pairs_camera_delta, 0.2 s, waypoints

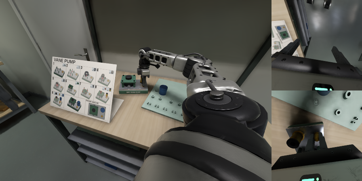R 56 -50 686, 1 81 59, 13 58 -80, 16. L -309 59 172, 0 81 59, -62 46 -64, 110. Base. Head -52 36. Camera 437, 0 -81 -59

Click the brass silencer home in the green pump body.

R: position x=+0 y=+1 z=+1 grip=-16 | base forward=+0 left=+0 turn_left=+0.0 | head pan=+0.1 tilt=+0.0
